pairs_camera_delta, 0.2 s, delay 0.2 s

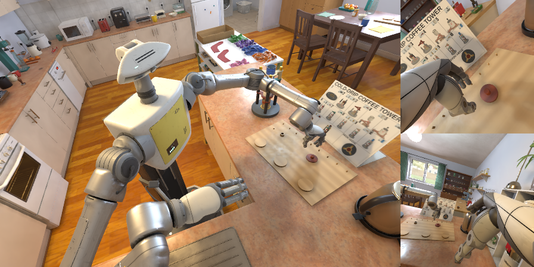R 67 170 542, 54 16 83, 78 -47 -41, 104, tips 9 -10 133, 25 112 135, 7 113 135, -11 113 131. L 601 61 997, 13 69 71, -98 19 -1, 43, tips 14 -21 134, 26 -81 135, 6 -81 135, -11 -43 71. Base. Camera 927, -13 -69 -71

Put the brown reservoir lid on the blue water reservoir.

R: position x=+0 y=+0 z=+0 rotation rx=+0.1 ry=+0.0 rz=-0.1 thumb thumb_x=+0 thumb_y=+0 thumb_z=+0 index index_x=+0 index_y=+0 index_z=+0 ring ring_x=+0 ring_y=+0 ring_z=+0 | L: position x=+16 y=+43 z=-1 rotation rx=+0.0 ry=+0.6 rz=+0.0 grip=-1 thumb thumb_x=+0 thumb_y=+0 thumb_z=+0 index index_x=+0 index_y=+0 index_z=+0 middle middle_x=+0 middle_y=+0 middle_z=+0 ring ring_x=+0 ring_y=+0 ring_z=+0 | base forward=+0 left=+0 turn_left=+0.0
